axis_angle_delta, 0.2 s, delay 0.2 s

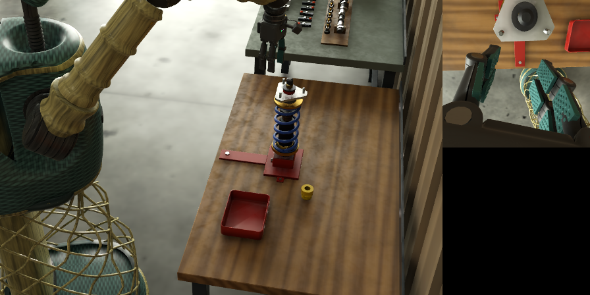R 742 39 396, -1 0 -100, -65 -76 0, 52. Base. Camera 279 -1698 1490, 13 77 -63, 98 -17 0

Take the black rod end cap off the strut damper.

position: 6.1 -3.9 0.4; rotation: 0.00 -0.01 -1.00 9.9; gripper: 5.2
base: 0.0 0.0 0.0
